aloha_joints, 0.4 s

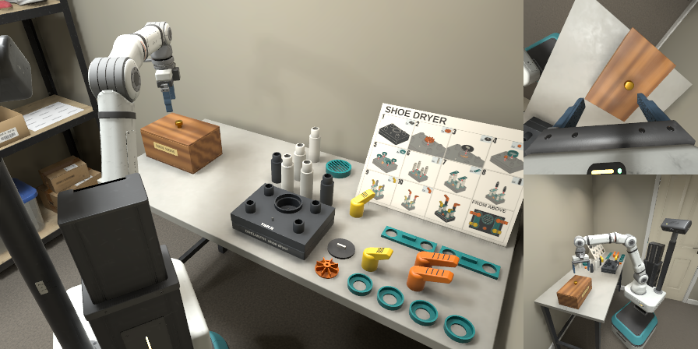R joints 27 20 74 0 85 82, 551 -245 243, 1 -1 -100, 95 -31 1, 96. Torso joints 305. Base. Camera -710 -45 752, 77 -32 -55, -41 -91 -4
[0.463, 0.354, 1.293, 0.001, 1.483, 1.426, 0.87, 0.305, 0.000, 0.000, 0.000]

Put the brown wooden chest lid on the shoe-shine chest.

[0.464, 0.309, 1.303, 0.001, 1.519, 1.426, 1.00, 0.305, 0.000, 0.000, 0.000]
